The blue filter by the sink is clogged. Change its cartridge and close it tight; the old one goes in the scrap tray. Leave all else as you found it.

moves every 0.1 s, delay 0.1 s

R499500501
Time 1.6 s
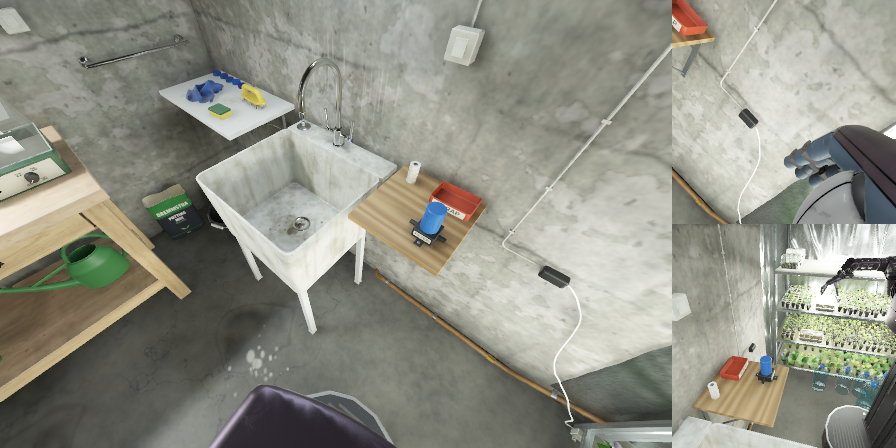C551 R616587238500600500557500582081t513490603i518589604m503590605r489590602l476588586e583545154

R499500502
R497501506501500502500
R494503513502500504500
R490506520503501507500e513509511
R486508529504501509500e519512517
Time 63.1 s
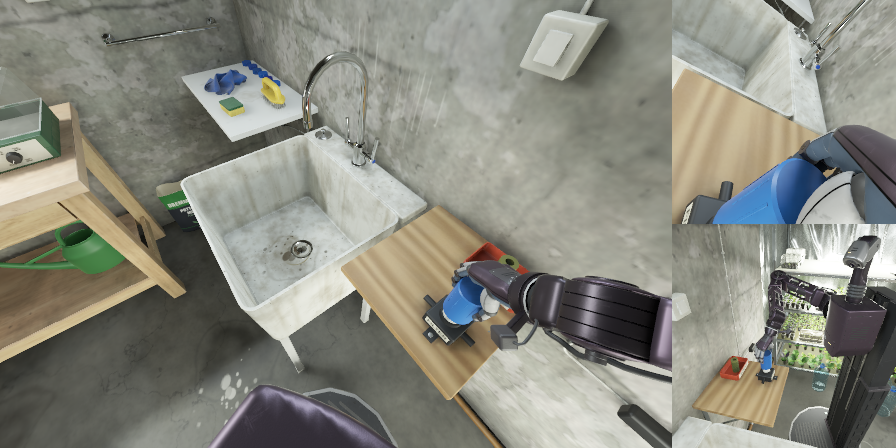C551 R555611296500600500482500598048t512510605i518570606m504571606r489565602l476566592e607541233

R498517499e501514503
R499509499
hold
hold
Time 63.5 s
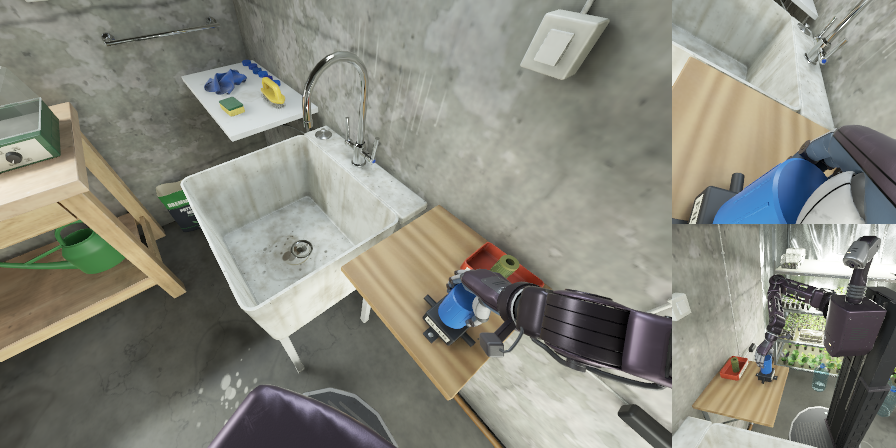C551 R555615296500600500482500598048t512510605i518570606m504571606r489565602l476566592e608544234

R500502500500512500500
R500503500499525500500
R500503500499543500500e493515527
R499503500499555500500e479500550
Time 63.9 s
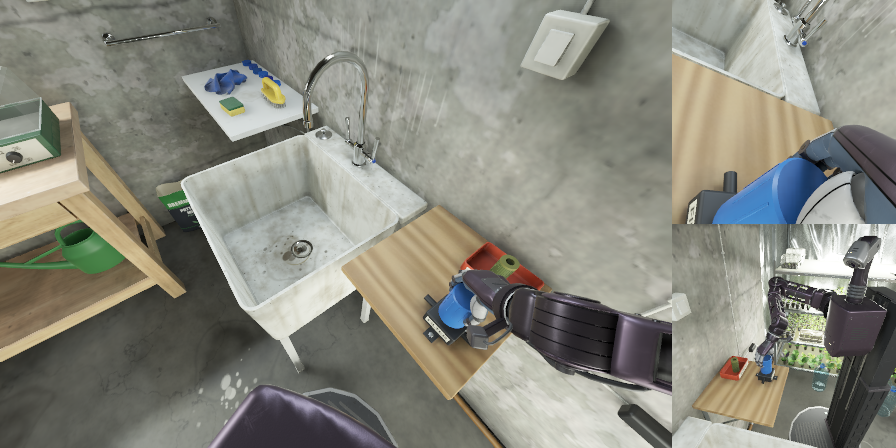C551 R556615297500600500512500599048t512510605i518571606m504571606r489565602l476566592e607548239

R497503501499560500500e460468569
R498503500499560500500e439444574
R499503500499561499500t503525495e431444564
R500503499499563498500e431456550
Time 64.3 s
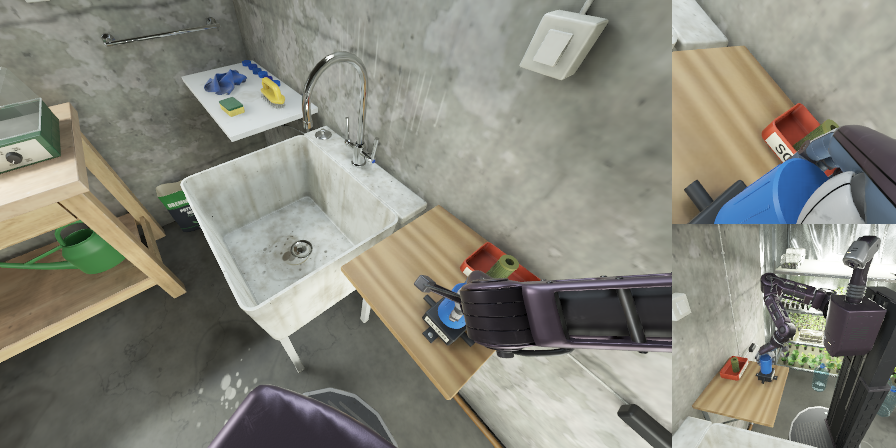C551 R555615297499600500580501560048t511510605i518570605m504571606r489565602l476566592e587531264

R500503499499564499500e435468537
R500503499499565500500e453485525
R499502500500565500500
R499503499499565500500e493515511
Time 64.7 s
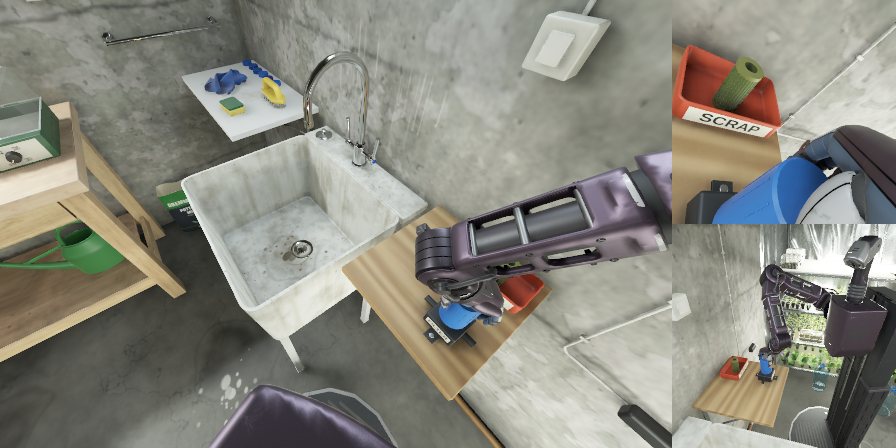C551 R556615297500600500597500477048t513510605i518570605m504571606r489565602l476566592e570524275

R499503499499564500500e497513508
R499503499499564500500e498509505
R499503499500564500500e505509501
R499502499500565500500
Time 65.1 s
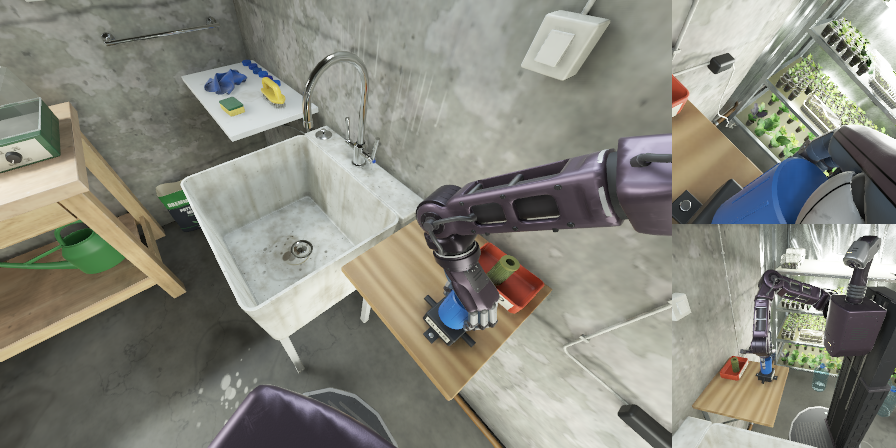C551 R557615297501600500546499411048t513510605i518570605m504571606r489564602l476566592e569528277

R499503499500565500500
R499503500500565501500
R499503499500564500500e539515476
R499502499500564500500e543514469
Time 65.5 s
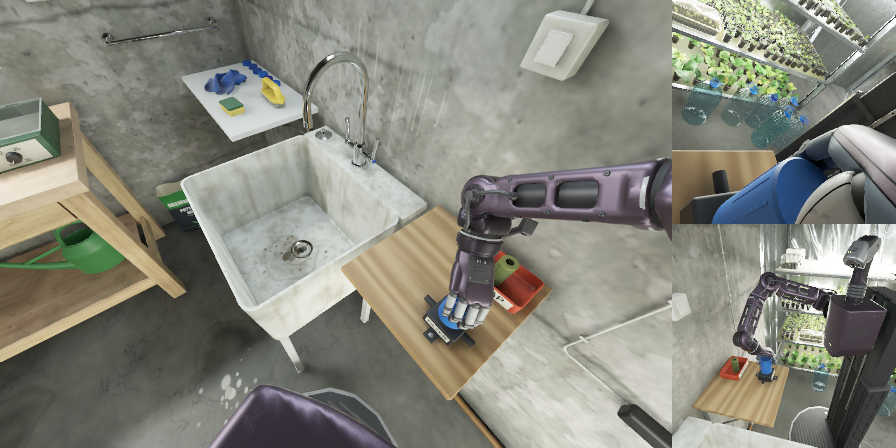C551 R557616297501600500462500408048t513510605i518570605m504571606r489564602l476566592e581532271

R499503499500565500500e546515461
R499503500500564500500e546519454
R499502500500555501500e540520455
R499502500500542501500
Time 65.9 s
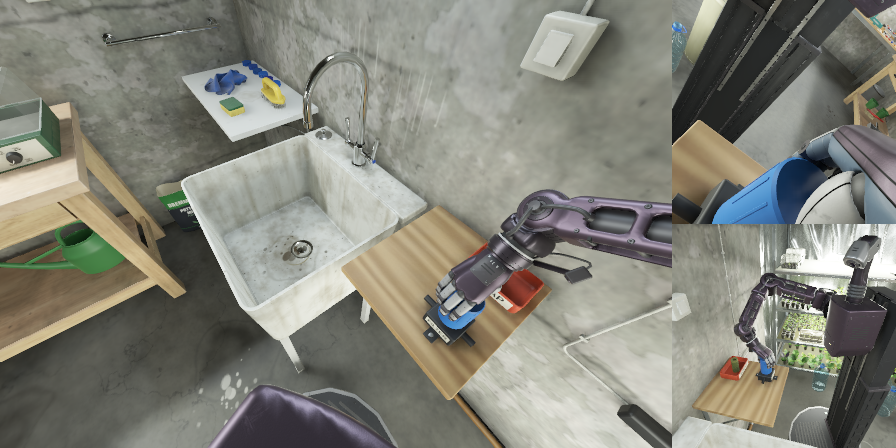C551 R556616297501600500406500466048t513510605i518570605m504571606r489564602l476566592e597539255

R499502501500525501500
R499502501500511500500
hold
hold
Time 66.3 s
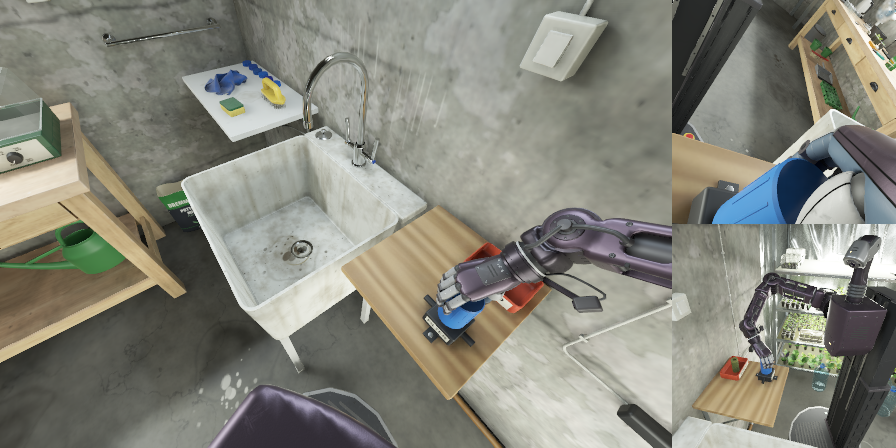C551 R556616296500600500401500487048t513510605i518570605m504571606r489564602l476566592e600539250

Rt502522496i499487499m500493499r500499500
Rt501509499i499495500m500497500
Rt500499500i500501500m500501500r500501500l500501500
Rt500497500i500503500m500503500r500503500l500503500
Rt500496500i500504500m500505500r500505500l500505500
Rt500488500i500511500m500511500r500515500l500512498
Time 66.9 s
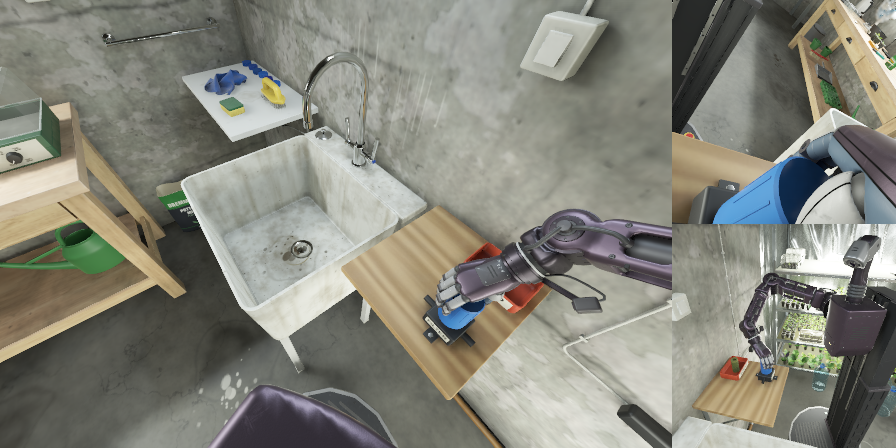C551 R556617296500600500401500487054t513507605i518573606m504574606r489567602l476569592e600539250

Rt500491500i500509500m500507500l500511497
Rm500503500
Ri499500500
R498499500500491500500t500501500i499498500
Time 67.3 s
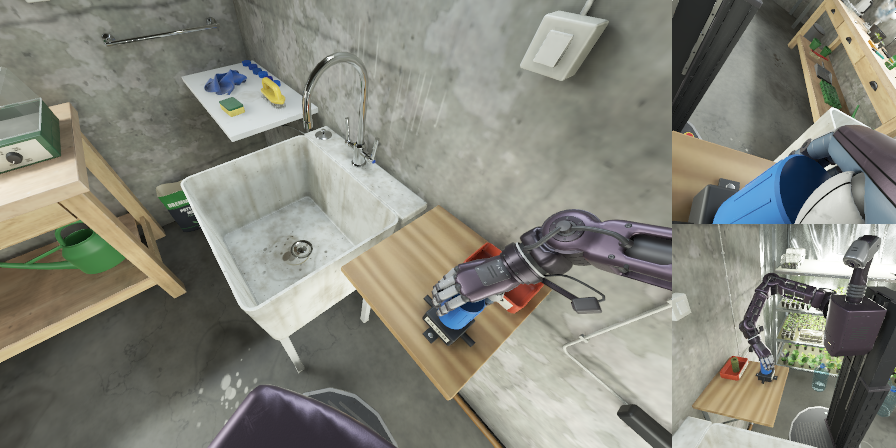C551 R556617296500600500401500488071t513498605i518582606m504581606r489580602l477578591e600539250

R499499500500478500500l500503499
R499500501500461500500
R498500501500447500500
R497500501500439500500e468498539
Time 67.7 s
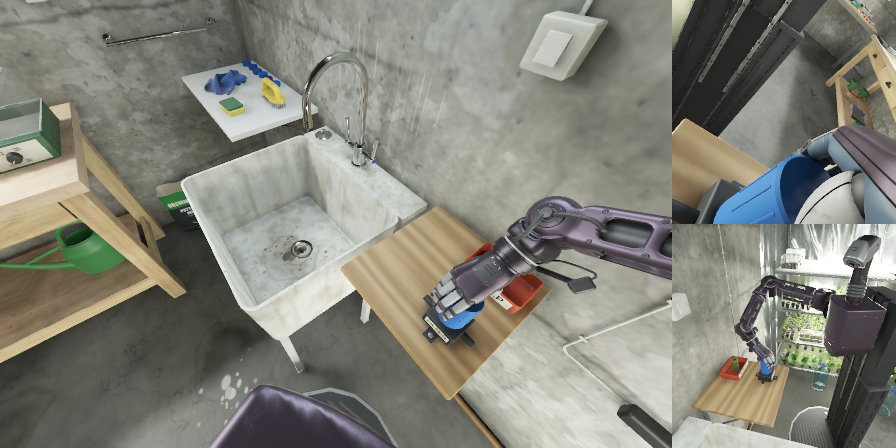C551 R556617297500600500417500444069t513499605i517580606m504581606r489580602l477580590e595542259

R497500501500437500500e456481542
R498499501500437499500e447468539
R498498500500436499500e447466531
R498498499500436499500e456475522
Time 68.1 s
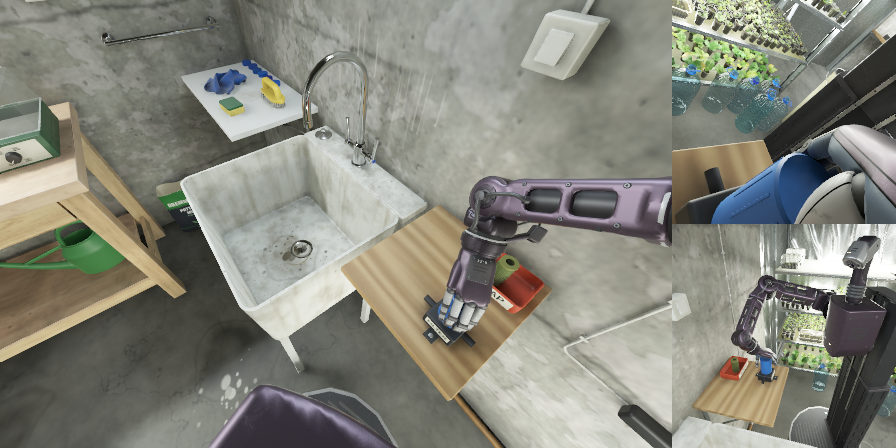C551 R556616297500600500490500401069t513499605i517580606m504581606r489580602l477581590e577532273

R499499499500437500500
R499500499500437500500
R499499499500437500500e493491500
R498499499500437500500e502494496
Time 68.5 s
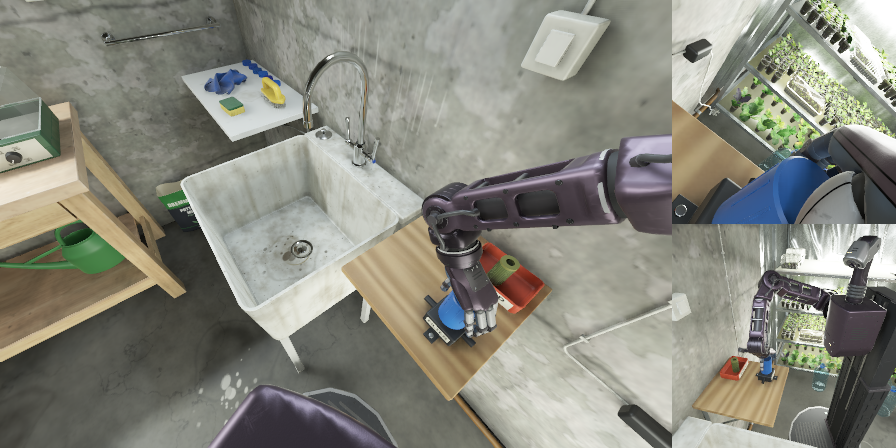C551 R556616297500600499570499428069t513499605i517580606m504581606r489580602l477581590e568527277

R498499500500437500500
R498499500501437500500
R498499500501437500500
R499499499500438500500
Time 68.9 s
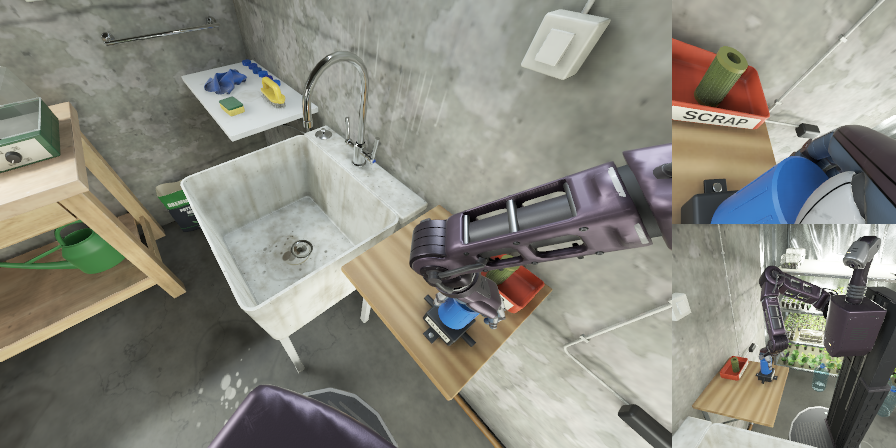C551 R556616297500600500600500507069t513499605i517580606m504581606r489580602l477581590e570522273

R499500499500437500500e527494479
R499500499500437501500e547507468
R499499499500437501500e563519454
R501499499501437501500e569530439
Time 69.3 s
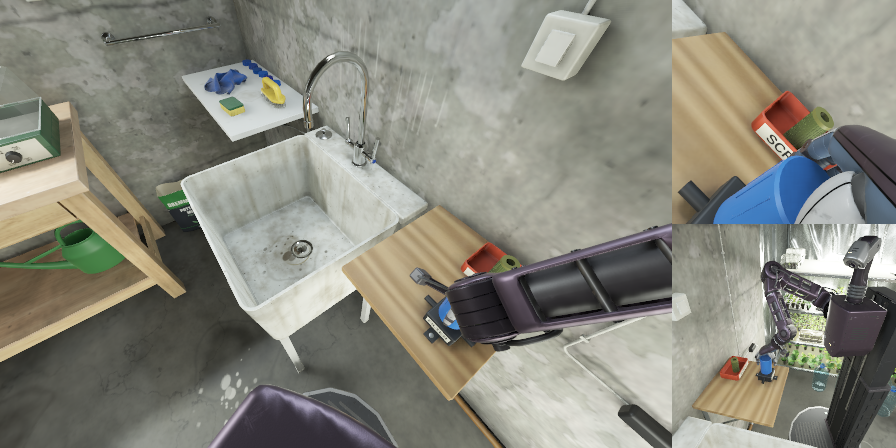C551 R555616296500600498559501581069t513499605i517580606m504581606r489580602l477581590e586523261

R501499500501438501500e561534433
R502499500501448500500e542528443
R501499501502460500500t500503500i500498500m499497500r500497500l500497501e523516461
R500500502501477500500t500511500i500489500m499489500r500489500l500489502e511507479
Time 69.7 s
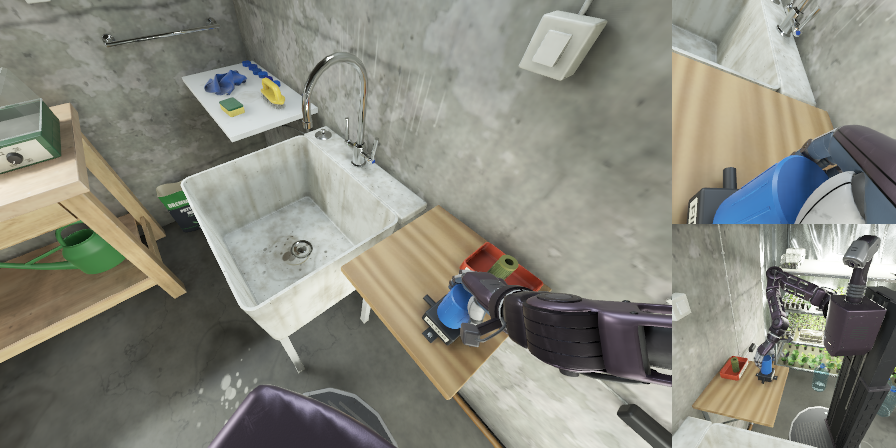C551 R555616296500600499490501599067t513500605i517580606m504580606r489580602l477580590e603533241

R500500502501490500500t500511500m500489500r500489500
Rt500510500i500490500m500489500r500490500l500493501
Rt500502500i500503500m500500499l500497500
Rt500511499i500496500m500497499r500498500l500499500
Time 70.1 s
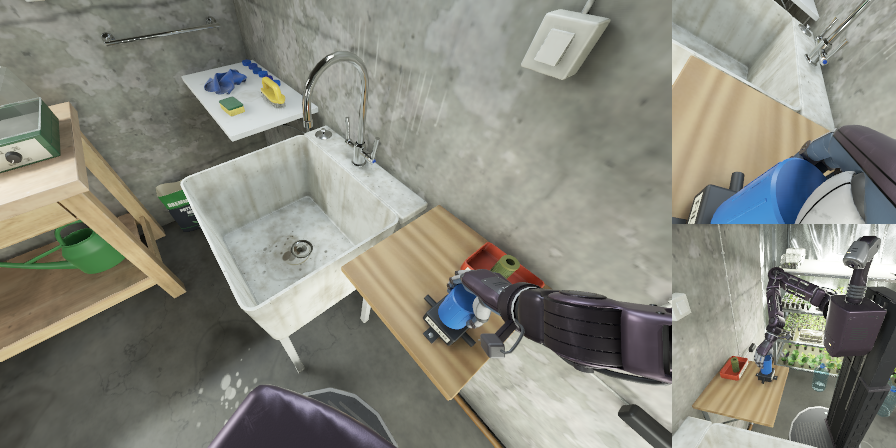C551 R556615296500600500481500598051t513508605i517572606m503571606r489567602l477569592e604534238

Rt502528495i500486499m500492498
Rt503541487i500477496m500486497
R499499501500501500500i499477496
R498499501500510500500t504541485i499474495m501483496r500497500l500497500e503510500
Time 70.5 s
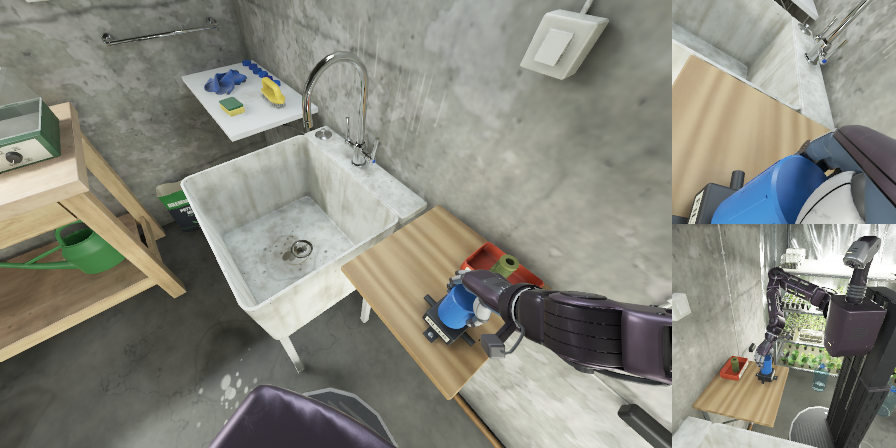C551 R556616296500600500481500598047t512512605i518572606m503571605r489567602l477569592e604534238

R498500501500522500500e506524502
R498500501499539500500t504539486i499475495e502533514
R498500501499553500500t504536488i499477496m500484497r500495499e489519536
R497500502499561500500t503531491i499481497m500487498e467491559
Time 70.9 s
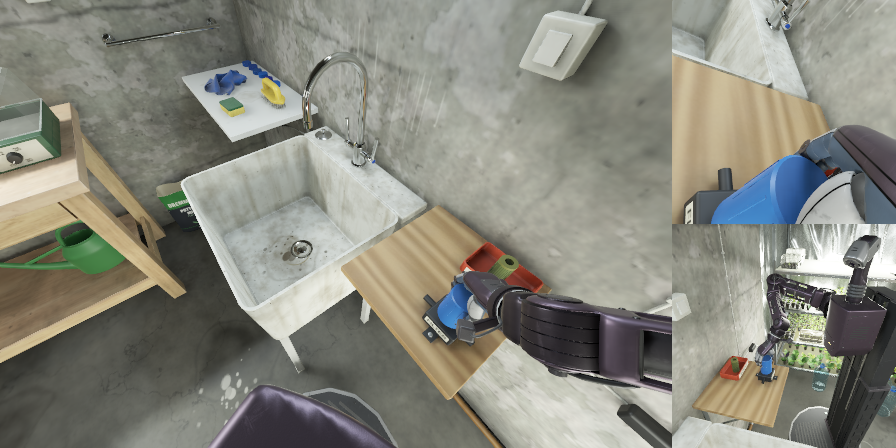C551 R555616296500600499528501596047t513512605i518572606m503571605r489564602l477566592e604543245

R497500502500564499500t502526494i499484498m500489498r500497499e444459571
R498500501500563499500t502522496i499487499m501490499e433450563
R499500501500563499500t502519497i499489499m501491499r501499500e431455549
R499500501499564499500t502518497e434465536
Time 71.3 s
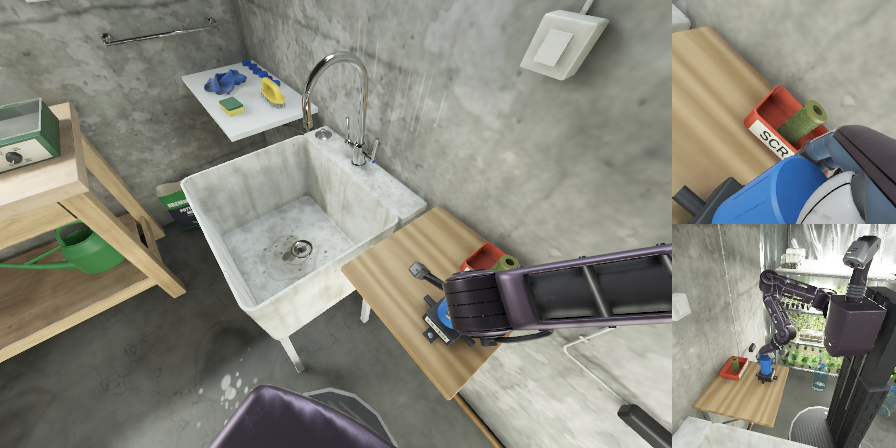C551 R556616297499600500591501542048t512510605i518571605m503571605r489564602l477566592e581528268

R499500501499565499500t503522496i499487499m500490499e453483525
R499500501500565499500t504533491i499481497m500487497r500497500
R500500501500564500500t504541486i499476496m500484497r500496499e494511509
R500500500500564500500t504542485i499475495m501484496e497510506
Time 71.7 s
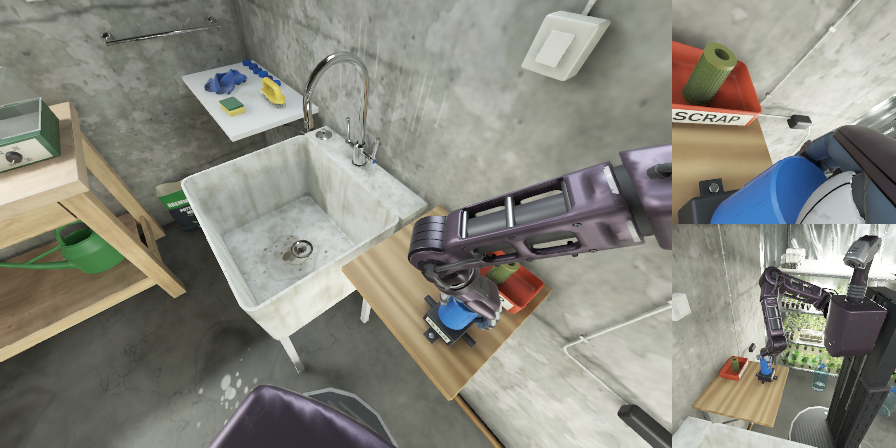C551 R556616297500600500590499457047t513511605i517571605m503570605r489563602l477566592e569526276

R500500500500564500500t504543484i499474495m501483496r501496499l500498500e498507504
R500500500500564500500t504541486i500476496m501484497e505507500
R500500500500564500500t502536488i500479496m501486497r500497500
R500500500500564500500t501530492i499482498m501488498r500498500
